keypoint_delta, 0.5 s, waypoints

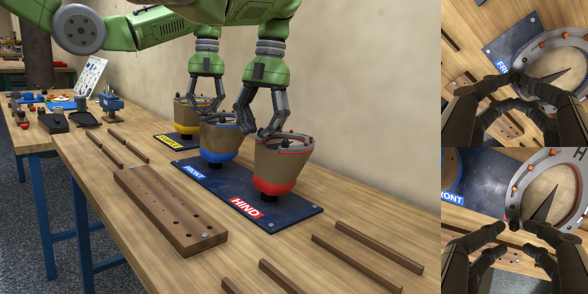R 91 177 631, -6 99 -10, 86 0 -51, 22, tips 18 -19 147, 18 19 147, -18 19 146, -18 -19 146. L -31 183 795, 1 99 -11, 100 0 4, 7, tips 18 12 145, 18 -11 146, -18 -5 143, -18 5 143. Base. Camera 346, 2 33 94, 100 -6 0

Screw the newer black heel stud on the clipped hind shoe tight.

R500502498513500493487500507t500508500i500491499m500492500r500508500 L502498501504500500496500496t500502500i500499500m500499500r500501500 B499500500
